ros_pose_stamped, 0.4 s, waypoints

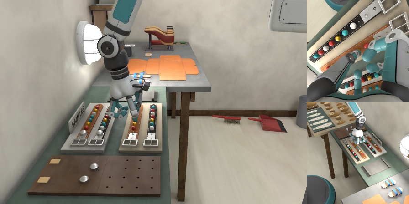R 546 126 41, -22 -10 -97, 88 40 -24, 20, tips 0 0 147, 26 -8 108, 16 22 108, -16 22 108, -26 -8 108. Base. Camera 134 798 437, 41 -82 -40, -90 -44 -1
pose: {position: {x: 0.5457, y: 0.1258, z: 0.0405}, orientation: {x: -0.537, y: -0.835, z: 0.101, w: 0.065}}
gripper: {position: 0.0202}
thumb: {thumb_x: 0.0000, thumb_y: -0.0003, thumb_z: 0.1471}
index: {index_x: 0.0258, index_y: -0.0083, index_z: 0.1083}
middle: {middle_x: 0.0159, middle_y: 0.0219, middle_z: 0.1085}
ring: {ring_x: -0.0158, ring_y: 0.0217, ring_z: 0.1082}
little: {little_x: -0.0257, little_y: -0.0084, little_z: 0.1081}
base: {forward: 0.0000, left: 0.0000, turn_left: 0.000}

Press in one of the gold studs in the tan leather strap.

pose: {position: {x: 0.5448, y: 0.1231, z: 0.0165}, orientation: {x: -0.537, y: -0.836, z: 0.099, w: 0.062}}
gripper: {position: 0.0201}
thumb: {thumb_x: 0.0000, thumb_y: -0.0005, thumb_z: 0.1463}
index: {index_x: 0.0259, index_y: -0.0083, index_z: 0.1082}
middle: {middle_x: 0.0159, middle_y: 0.0222, middle_z: 0.1082}
ring: {ring_x: -0.0159, ring_y: 0.0217, ring_z: 0.1081}
little: {little_x: -0.0258, little_y: -0.0086, little_z: 0.1085}
base: {forward: -0.0004, left: -0.0009, turn_left: 0.000}
